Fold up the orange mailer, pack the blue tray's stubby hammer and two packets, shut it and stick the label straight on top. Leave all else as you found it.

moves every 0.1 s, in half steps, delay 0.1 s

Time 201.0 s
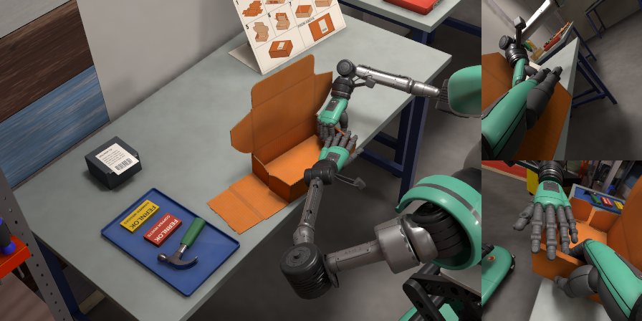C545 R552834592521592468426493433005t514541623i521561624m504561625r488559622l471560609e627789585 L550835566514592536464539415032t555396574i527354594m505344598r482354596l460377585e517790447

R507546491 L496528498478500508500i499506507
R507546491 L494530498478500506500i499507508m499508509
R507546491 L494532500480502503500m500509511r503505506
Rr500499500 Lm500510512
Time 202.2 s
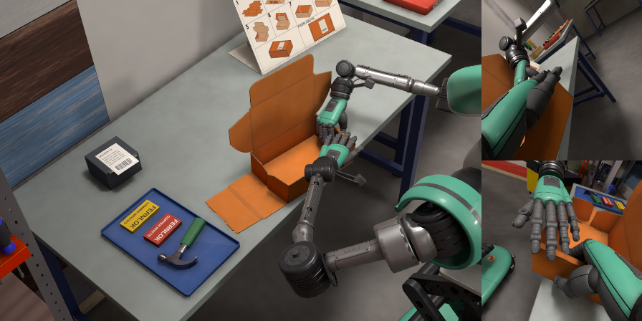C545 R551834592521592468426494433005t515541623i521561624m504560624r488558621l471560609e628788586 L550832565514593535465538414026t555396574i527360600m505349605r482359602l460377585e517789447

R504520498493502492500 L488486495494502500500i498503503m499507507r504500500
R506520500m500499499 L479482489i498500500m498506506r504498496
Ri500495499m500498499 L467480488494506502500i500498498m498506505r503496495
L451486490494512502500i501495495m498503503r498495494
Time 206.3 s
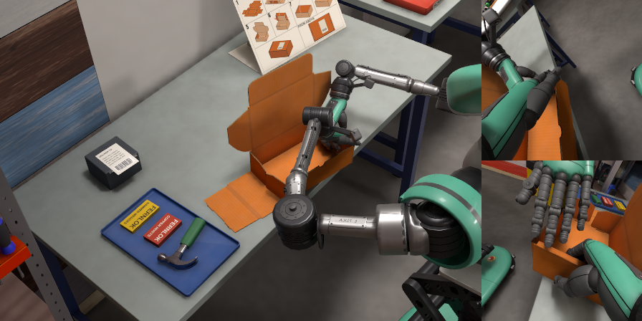C545 R551834592522592468426494433005t515541623i521562625m504561624r488559622l472560609e628788585 L543817559491599486447484417029t555396574i527356597m505347603r483358602l460377585e513771465

R506532500489502491500 L498516504488500505500m499498495
R506536500489502489500 L498520504486500507500m499499495
R506540500489502487500 L498524504484500507500
R506544500487502485500 L498522506484500507500m500500497
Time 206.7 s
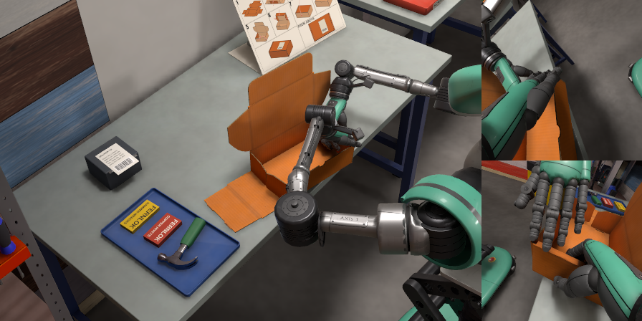C545 R551834592522592467426493433005t515541624i521561625m504560624r488558622l472560609e626787585 L543819558488598483447479418032t555396574i527356597m504342594r483358602l460377585e514770468

L496520506i500503503m500502502
Li501503503m500503505
Li501503503m500504506
Li500501501m500504506
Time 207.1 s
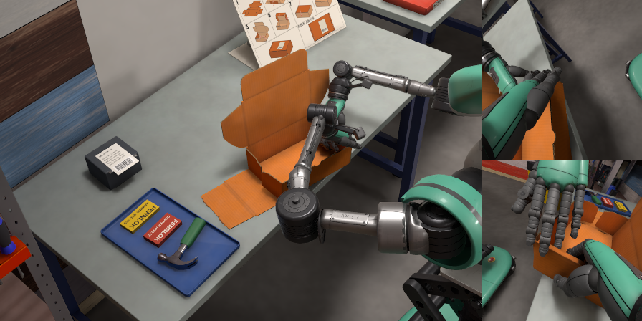C545 R550835592522592466426493433005t516542623i521563625m504561624r488558622l472560609e624786584 L543820559486597479448475419032t555396574i527356596m504342593r482359602l460377585e514770470

Rt500508498i500496499m500499500 Lm500504507r500496495
R510526499491502491500t500503499i500498500r500499500 L496492502i500501501m500505508r500496494
R502512500498500496500t500499500i500501500m500501500r500501500 L498472504m500505508r501495494
R500506500502506504500t500498500r500501500l500501500 L490464499m500506508r501495493
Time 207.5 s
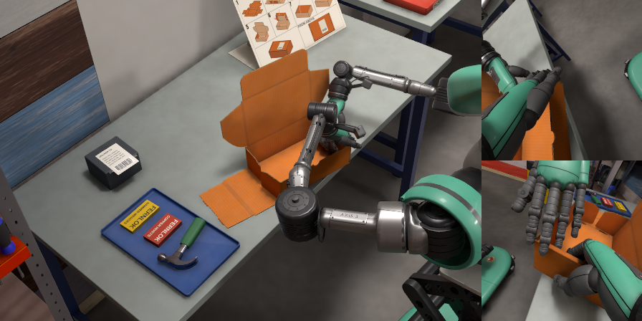C545 R550835592521592467426493433006t517543623i521564626m504562625r488559622l472560609e625786584 L543819559486596478448474419032t555396574i527357597m504342595r482359602l460377585e514770471

R502500498507512512500 L475466490m500505507r501495492
R504496498511518517500 L464478479r500499498e493484480
R504496496516520521500l500501500 L460482475m500500501r499500499e492486476
R504496496514518521500 L450486476498504502500m500499499r499499498e492488476
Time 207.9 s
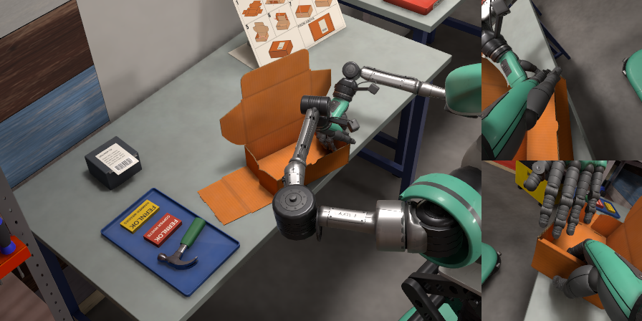C545 R549835592509596474421490439009t517540623i521565625m504563625r488560622l472561609e635792587 L537813556485596477448473419029t555396574i527357597m504348603r483357600l460377585e513767468

R502498498511514517500t500502499 L440490476496508502500r500500499
R500498500507508510500i500498500 L422494476492514505500r500500499
R500498500i500497500r500499499 L408496477491518509500
L402498475489522509500r499495494
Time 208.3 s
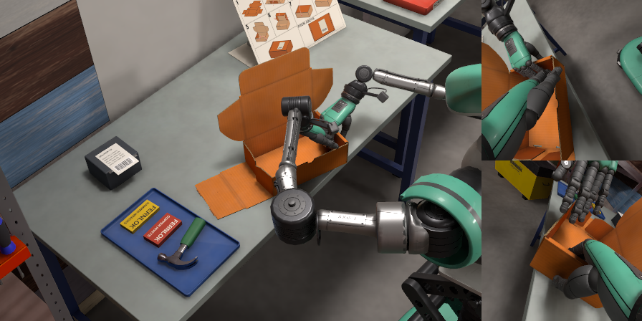C545 R549834592497598481418487445008t517540623i521564625m504563625r487561622l472562609e646796589 L523810551481595475443468424029t555396574i527357597m504347602r483361604l460377585e512765464

Ri500497500 L402498475489522509500
Rt499503499m500499500 L402498477489522511500
Ri500497499m500498500 L404498477489522511500e503484516
Ri500497499m500498500 L435498483492516507500
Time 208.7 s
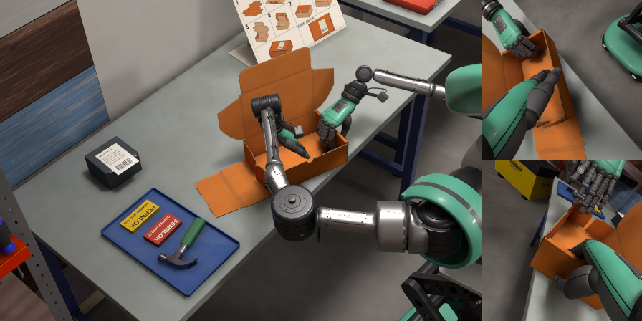C545 R549834592497598481418486445008t516540623i521563626m504562625r487560621l472562609e646796589 L502809546470591472434459437029t555396574i527357597m504347602r482358601l460377585e512763465

Ri500497499m500498500 L473498492r500497496
Rt500504499i500497499 L496502498
hold
hold
hold
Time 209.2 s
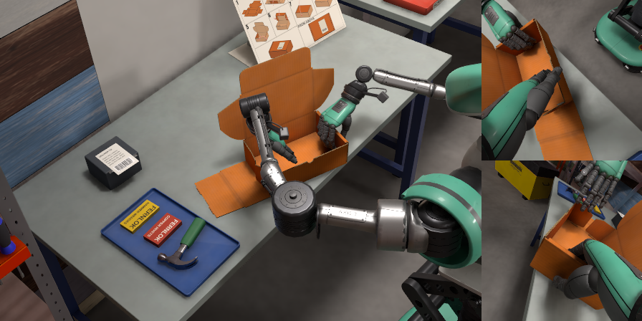C545 R549834592497598481418487445007t516540623i521562625m504561625r487560621l472562609e646796589 L495809544467590471432456441029t555396574i527357597m504347602r483358601l460377585e512762467

Rt500504499m500499499 L502500500
R502500498t500505499i499497499 L502498498
Rm500498499 L502498498
Ri500496499
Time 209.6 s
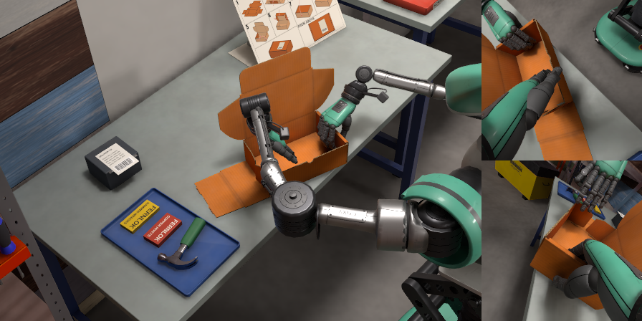C545 R549834592497598481418487445006t516540624i521562625m504561625r487560621l472562609e646796589 L495809544467590471432456441029t555396574i527357597m504347602r483358601l460377585e512762466

Rt500505498i500496499
hold
Rt500503498i500497499m500499499r500502500l500501500 L491504509500504500500
Rm500500499 L468514530500516500500
Ri500498499l500501500 L459530539500522500500
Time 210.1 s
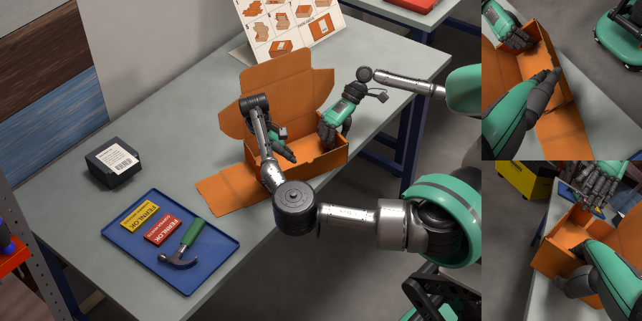C545 R549834592497598481418487445006t516540623i521562625m504560624r487561621l472562609e646796589 L494810546466590472430456443029t555396574i527357597m504347602r483358601l460377585e512762467

L478556522500516500500
L500562494
R502498500500498500500m501500500 L514540477500500502500
R506496500500496500500 L524512472500494502500
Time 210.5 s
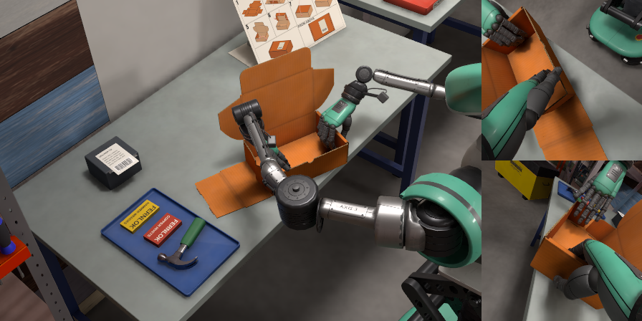C545 R549835592497598481418487445007t516540623i521562625m504561624r487562621l472563609e646796589 L490820549464590475425456450029t555396574i527357597m504347602r483358601l460377585e515766474

R508498503500494502500t501503499 L532500476500490500500e489498459
R512500505500492502500m500499501 L535500479500488500500e489496465
R512500505500492500500t501502499 L535498483500488500500
R512498505500490498500i500498500 L535500481500486498500
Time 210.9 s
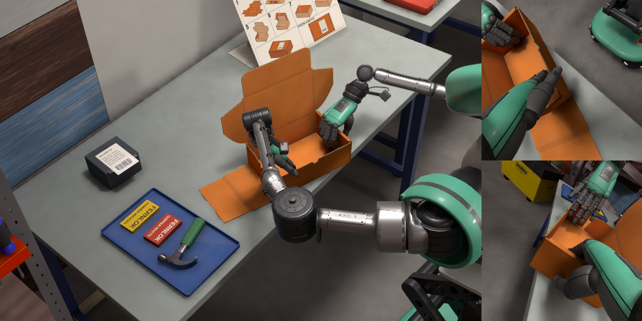C545 R551834593497598481421486441007t517540623i521562625m505561625r487562621l472563609e646796589 L497821544465590473430456445029t555396574i527357597m504347602r483358601l460377585e513766466

R512498505500490500500 L535498483502486498500
R512500503500490500500m499500499 L537500483500488500500
R512500505500492500500i500499499 L537498485500488500500
R510498505500492500500t500503499 L537498485500488500500
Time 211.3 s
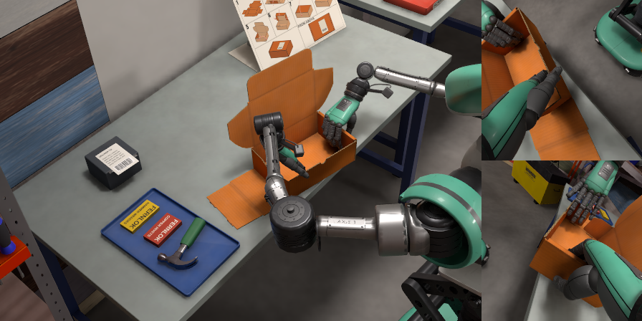C545 R553834594499598480425486435007t517540623i521562625m504561625r487562621l472563609e646795589 L504821540468590470435456438029t555396574i527357597m504347602r483358601l460377585e511767460

R510498505500492500500 L537498485500486500500
R510498503500490500500 L537500485500486500500
R512500503500490500500i500499500 L537500485500488498500
R512500505500492500500 L537498487500488498500
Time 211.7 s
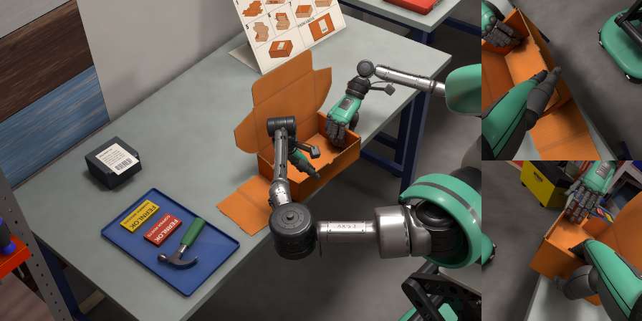C545 R556834595500598480429486431007t516540623i521562625m503562624r487562621l472563609e646795589 L512821537471590467441456432029t555396574i527357597m504347602r483358601l460377585e511767456

R512498505500492500500t501502500 L537498489500488500500e499494488
R512498505500492500500 L537500489500488500500e499492488
R512500503500492500500m501499500 L537500489500488500500
R510500503500492498500 L528488494500490500500
